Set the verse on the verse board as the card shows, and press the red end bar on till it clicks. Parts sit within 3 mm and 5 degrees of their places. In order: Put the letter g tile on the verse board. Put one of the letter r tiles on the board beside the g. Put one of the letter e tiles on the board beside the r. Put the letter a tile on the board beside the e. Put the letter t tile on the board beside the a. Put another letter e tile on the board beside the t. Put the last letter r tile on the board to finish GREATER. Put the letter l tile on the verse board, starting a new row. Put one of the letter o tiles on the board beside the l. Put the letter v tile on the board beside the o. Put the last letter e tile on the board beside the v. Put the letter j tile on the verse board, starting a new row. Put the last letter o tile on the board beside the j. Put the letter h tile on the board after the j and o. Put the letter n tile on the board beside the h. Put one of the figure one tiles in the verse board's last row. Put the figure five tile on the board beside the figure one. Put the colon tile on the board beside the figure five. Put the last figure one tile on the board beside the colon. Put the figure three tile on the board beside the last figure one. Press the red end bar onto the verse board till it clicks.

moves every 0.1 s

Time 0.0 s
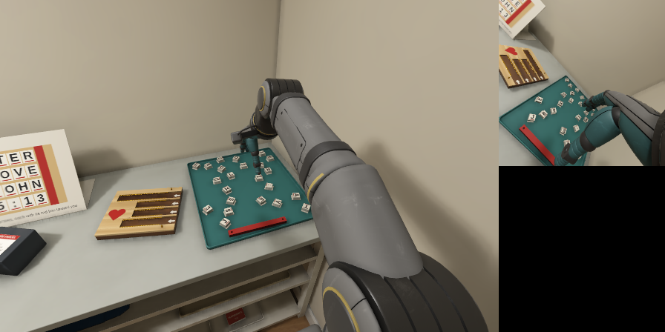C536 R502581367500600500466500594081t513490603i518589604m503590605e528549268 E480537

R500500501
E510508
E534527
E562549
E578562
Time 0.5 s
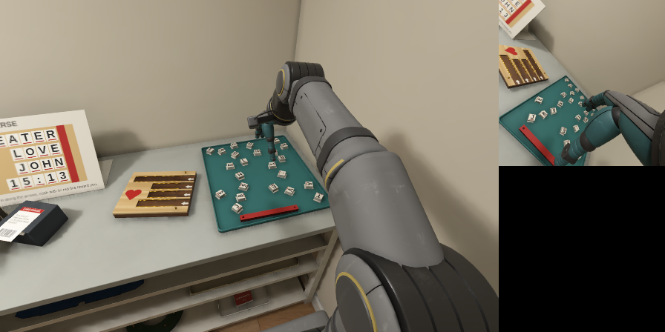C540 R508583367500600500471500596081t513490603i518589604m503590605e530551267 E486541

E571556
hold
hold
hold
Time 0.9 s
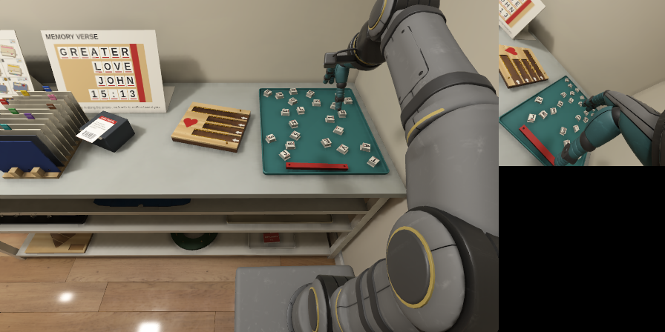C552 R543577367500600500499500600081t513490603i518589604m503590605e535545264 E499552

hold
hold
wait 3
Ri499500500m500489500
Ri497500500m500467492
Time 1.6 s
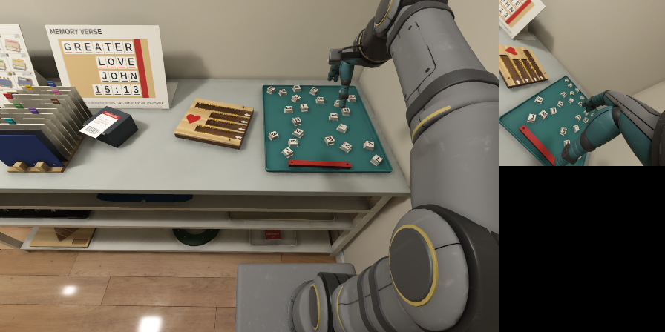C552 R550576363500600500500500600081t513490603i517589604m503584605e541544261 E500553

Ri496500500m501452473
Ri496500500m502459461
Rm502478465
hold
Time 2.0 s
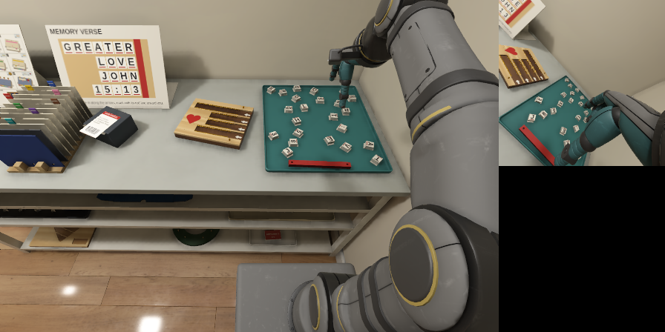C552 R550576363500600500500500600061t513490603i513588604m505537567e541544261 E500553

hold
hold
B502500500
Rm500500499 B511502500
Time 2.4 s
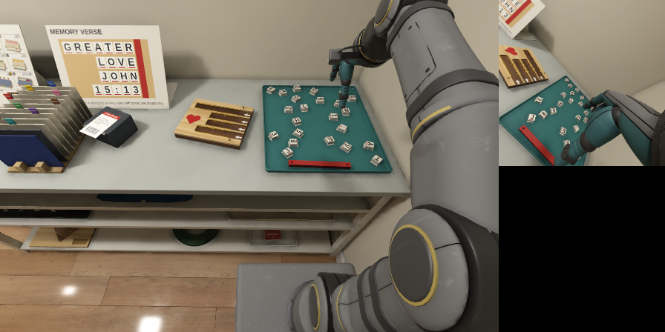C552 R550576363500600500500500600060t513490603i513588604m505537563e541544261 E500553

B526505499
B541507498
B552509498
B558510498
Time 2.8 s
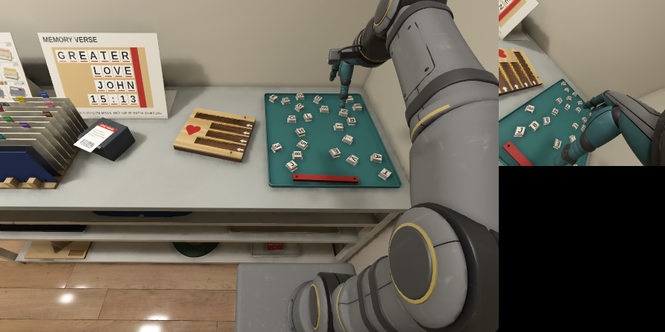C553 R547578364500600500501500600060t513489603i513588604m505537562e538546259 E500553

B559510498
B556510498
B548508498
B536506499
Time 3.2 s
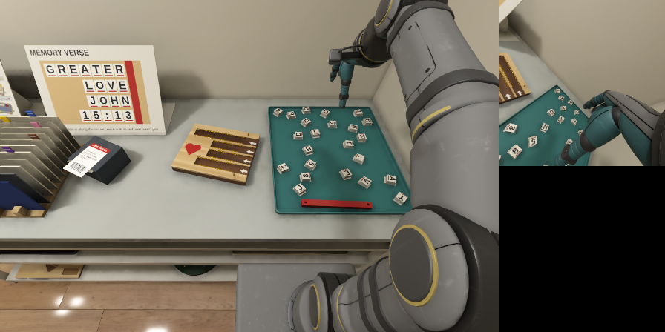C552 R547580367500600500501500600060t513489603i513588604m505537562e538548265 E500553

B520503500
hold
hold
hold
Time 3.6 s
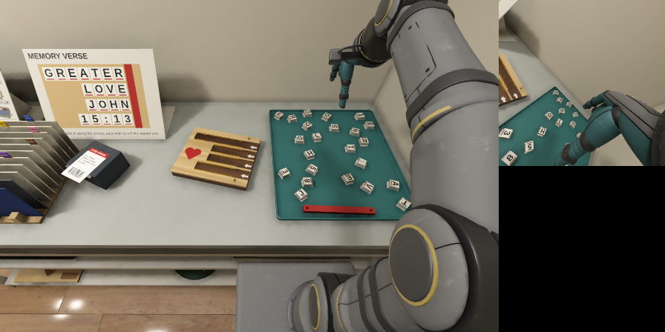C553 R550578361500600500501500600060t513489603i513588604m505537562e541546259 E500553

hold
hold
hold
R501503506499499500500t500502501i500497501
R502508513498498499500t500508501i500492501
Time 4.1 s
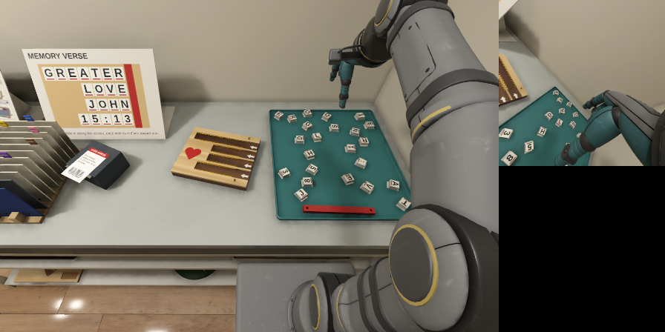C553 R550578361500600500500500600060t513490603i513587604m505537562e541546259 E500553

R504517526497495499500t500511501i500488501
R506525538496493498500t500512501i500489500
R508535550495490497500
R509543558494488497500t500506499i500500499
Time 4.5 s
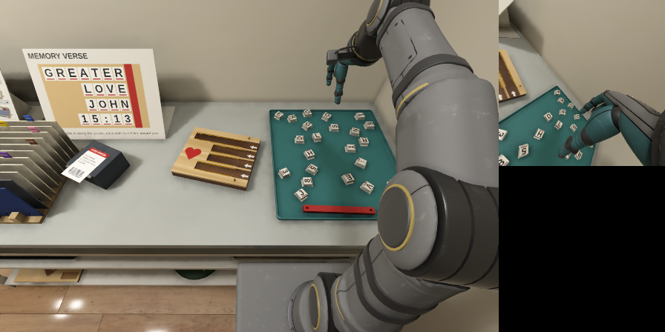C553 R551585371502600496494504600040t513503606i513573606m505537562e542547270 E500553

R510550561494485496500t500504498i500497499
R509555561495484496500t500498500i500495500
R508560557497482496500t500512500i501481498m500500498
R507565552499481496500t500501500i500498500m500499500
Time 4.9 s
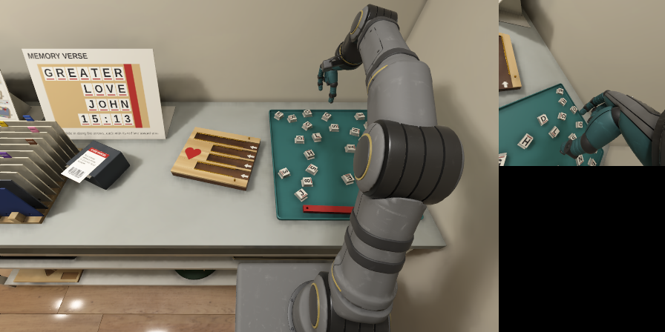C553 R554601389508599490478512597035t513505605i513567605m505537562e545555292 E500553

R506568547503480496500t500514499i500490499m500500499
R506570543506480495500t500497500i499509501m500500501
R505569539510480495500
R504567535512481495500t500494500
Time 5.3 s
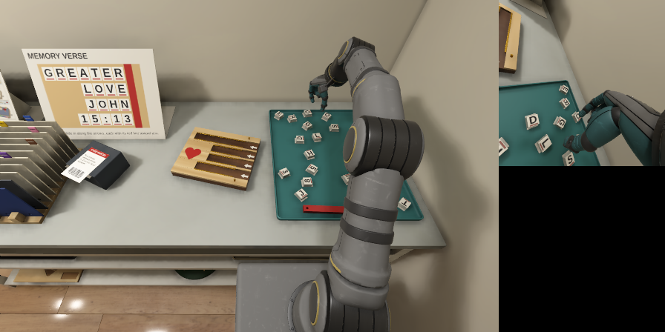C553 R556620402513599494460511591026t513512605i513565605m505537562e549567306 E500553

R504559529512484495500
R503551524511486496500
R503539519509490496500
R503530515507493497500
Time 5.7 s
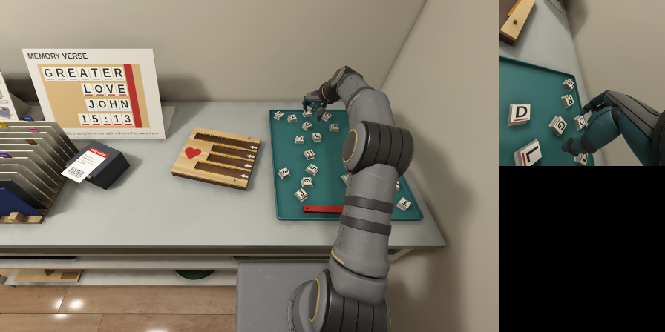C553 R557640412519598509444503583034t513508605i513570606m505537562e554575312 E500553

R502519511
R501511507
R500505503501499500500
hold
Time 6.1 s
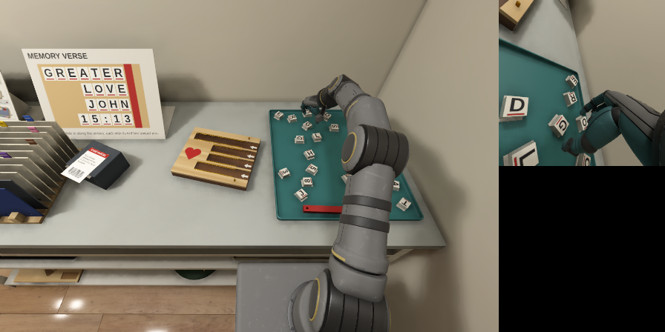C553 R558645415520597513441501581034t513508605i513570606m505537562e555579314 E500553

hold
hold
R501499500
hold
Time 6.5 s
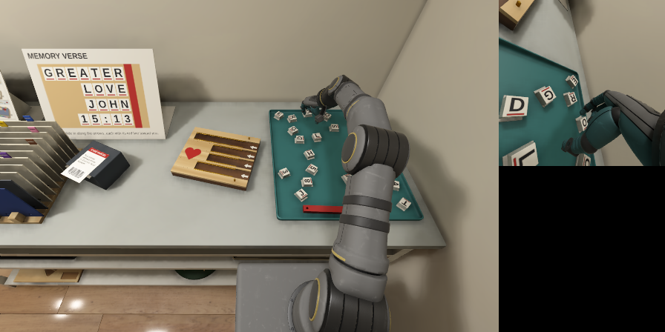C553 R558645415520597514441500581034t513508605i513570606m505537562e555579314 E500553

hold
R498498499499501502500
R495496497497502504500
R490495493494503508500
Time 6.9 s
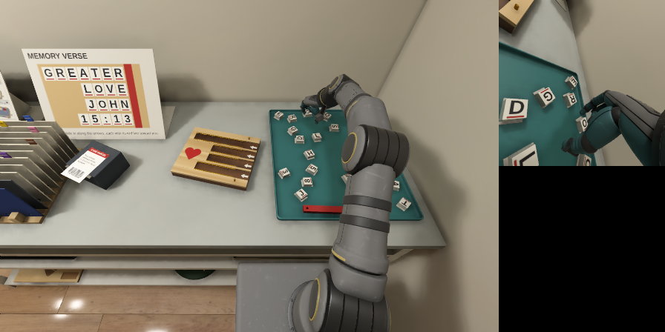C553 R557644415517598512442500581034t513508605i513570606m505537562e555579314 E500553

R486497490492504512500
R484498489491505514500
R485500490492505513500
R489502494494504510500
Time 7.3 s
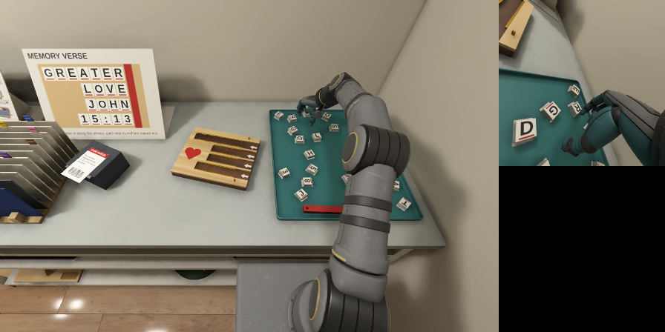C553 R552644412506600504446500584034t513508605i513570606m505537562e555579314 E500553

R493504498496502507500
R496505501
R498504502
hold
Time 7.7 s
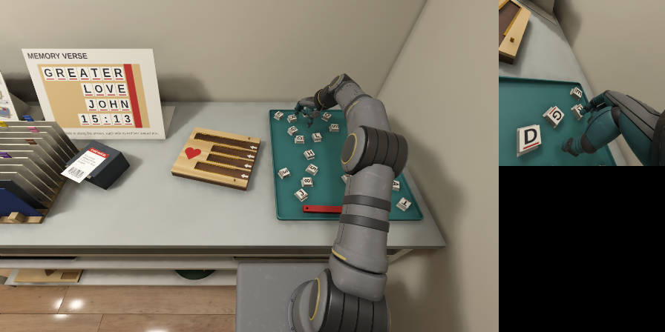C553 R550645411500600501447499585034t513508605i513570606m505537562e555580315 E500553

hold
hold
R494504498t500503500i500498500
R488508496499501500500t500505500i500496500
R483511495
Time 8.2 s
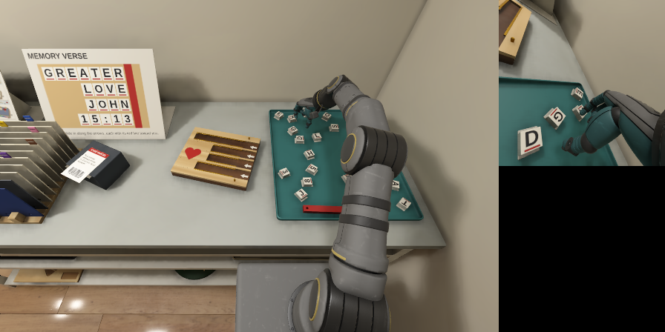C553 R549646411500600501447499585032t513508605i513570606m505537562e555580315 E500553

R483512495t500504500i500496500
R485511495500501500500t500504500i500496500
R486511495t500504499i501495499
R490511497t501515497i502484497m500500498
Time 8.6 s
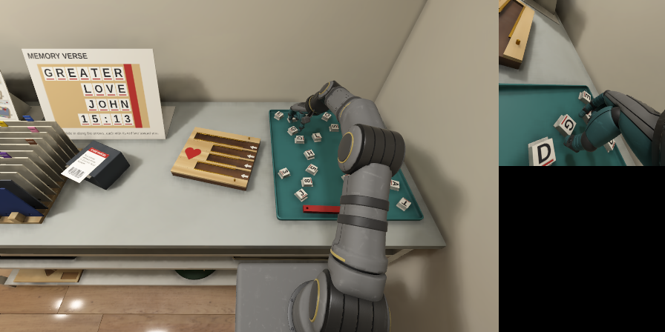C553 R544650410500600500448500586024t513514605i513564606m505537562e553579315 E500553

R494512498t500501500i500498500m500500501
R498511500i499503500m500500501
R500508500i499508501m500500501
R500505500
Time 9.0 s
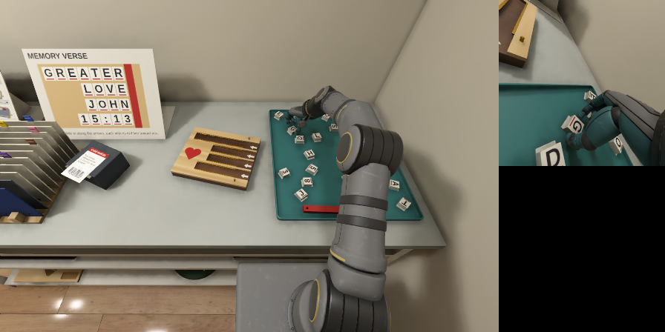C553 R542654409500600500448500586020t513516605i513562605m505537563e553580315 E500553

hold
hold
hold
Rt500505500i500498500
Rt500507500i500496500
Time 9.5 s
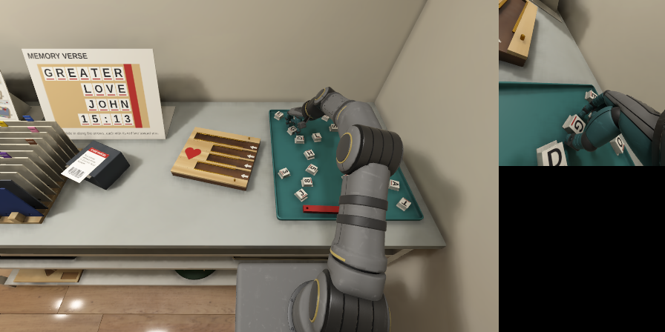C553 R542654409500600500448500586022t513515605i513563605m505537562e553580315 E500553

Ri500496500
Rt500506500i500496500
R501499500t500505500i500496500
R501497500i500496500
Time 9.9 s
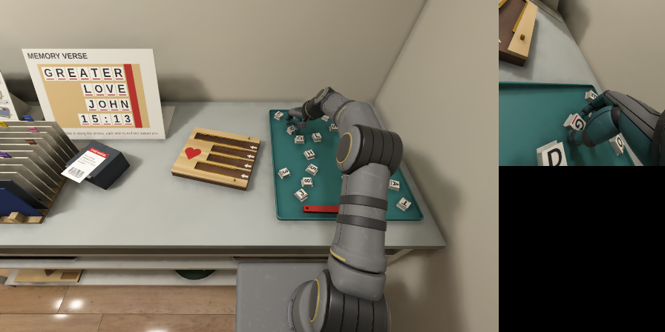C553 R542654409500600500448500586013t513523605i513559605m505537562e553580315 E500553

R501490500t500502499i500498500
R500481499t500506498i501493499m500500498
R495474496500497500500t501511496i502489497m500500497
R489472492499493501500i502488497
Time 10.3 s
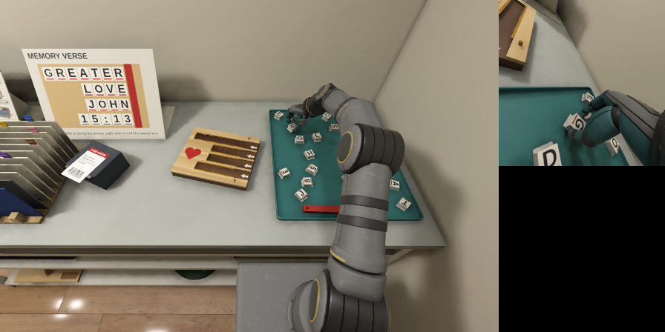C553 R542650409500600500448500585011t513524604i513558605m505537561e553578314 E500553

R477473484498485502500t501512497i501487497m500500497
R466476476497478503500m500500497
R453480467495470504500
R444483462494465505500m500500497
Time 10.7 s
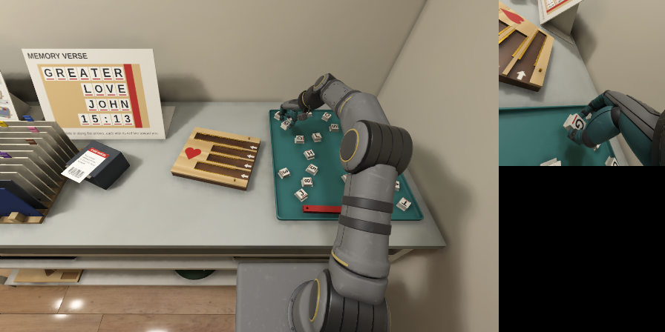C553 R533642403498600497432500574011t513524604i513557605m506537557e552574312 E500553

R440489459493463505500
R441494460493463505500
R448499465494467504500m500500498
R457504471495473503500
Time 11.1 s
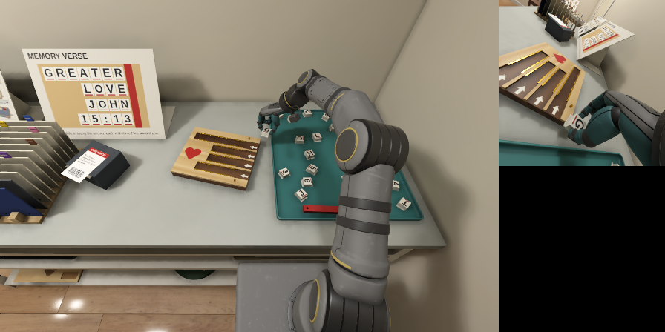C553 R514640390496599489409501542011t513524604i513557605m506537555e550574312 E500553

R469508480496481502500
R479511488497488501500m500501498
R488509495
R494507499
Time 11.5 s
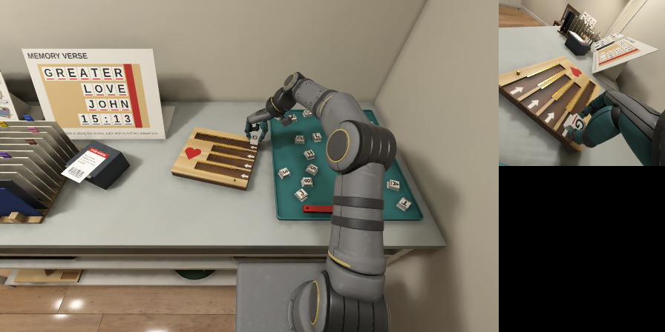C553 R506643385497599485403501526011t513524604i513557605m506538553e547576314 E500553

R497503500
hold
hold
hold
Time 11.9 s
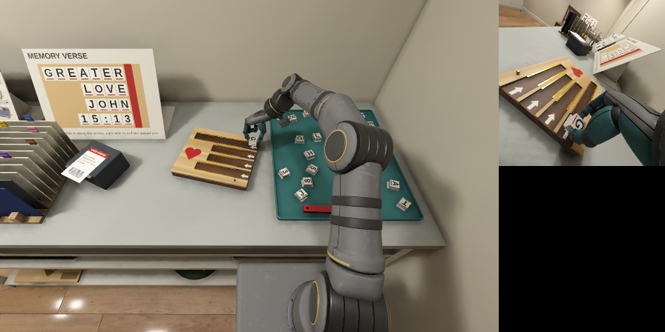C553 R505643385497599485403501525011t513524604i513557605m506538552e547577315 E500553

R501506499
R501513499500499501500
R502515499
R501514500
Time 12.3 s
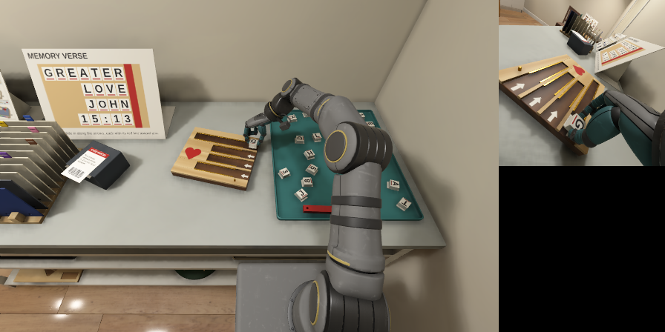C553 R505646385496599485403500525011t513524604i513557605m506538552e547578315 E500553

R501508502
R501505503501500500500
R501503502506500499500
R500503499511500497500
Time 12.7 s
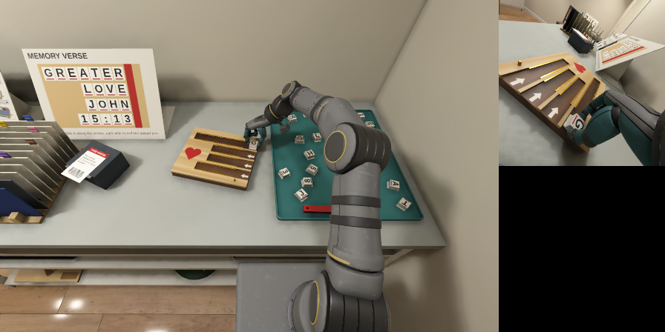C553 R505649386496599487403500524011t513524604i513557605m506538552e548579316 E500553

R499503497513500497500
R496503497512500497500
R493502499508501498500
R488501501
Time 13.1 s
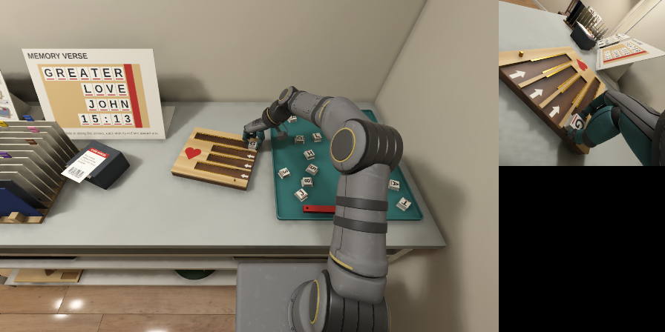C553 R505650386499600499403500525011t513524604i513557605m506538552e548574312 E500553

R485500503
R483500504
R482500505
R481500505
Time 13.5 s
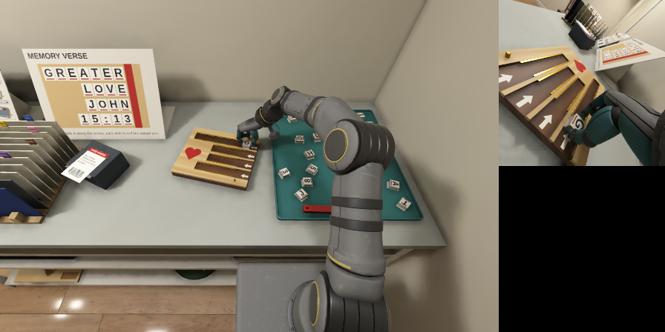C553 R499650387500600500403500525011t513524604i513557605m506538552e546574313 E500553

R484500504
R488500503
R493500502
hold
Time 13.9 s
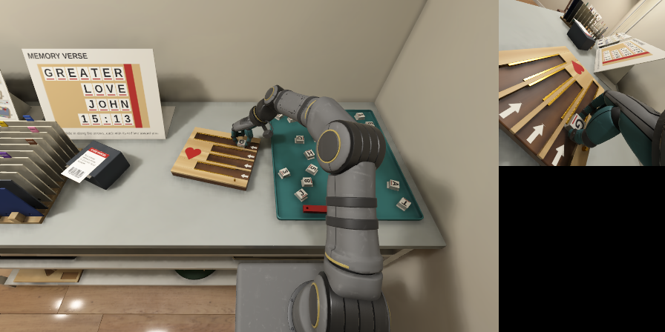C553 R495650388500600500403500525011t513524604i513557605m506538552e543576314 E500553

hold
R500500500
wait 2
Rt500506499i501494499
Rt501500500i500499500
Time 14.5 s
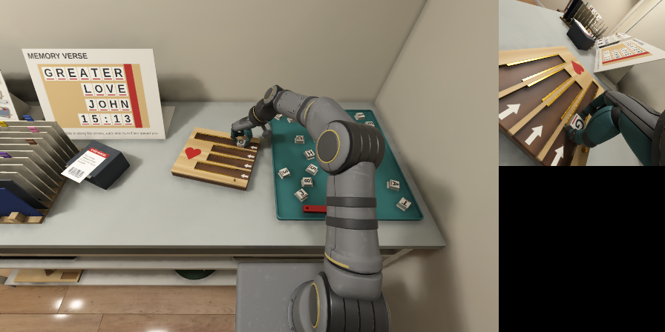C553 R495650388500600500403500525012t513523605i513557606m506538552e543576314 E500553

Rt500499500i500501500
R501498500t500499500i500502500
R501491500t500498500i500502500
R502483500t500497500i500503500
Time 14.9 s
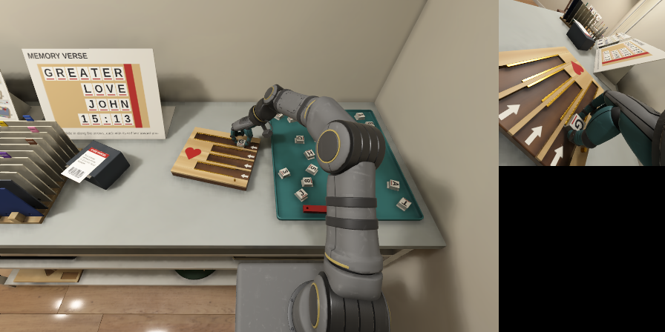C553 R495649388500600500403500525015t513521605i512560606m506538552e543576314 E500553

R506476504501503500500t500491500i500508500m500499504
R512474508502507499500t500487500i500512500m500498506
R525477518503515499500i500509500m500498506
R537482527505522498500m500500505
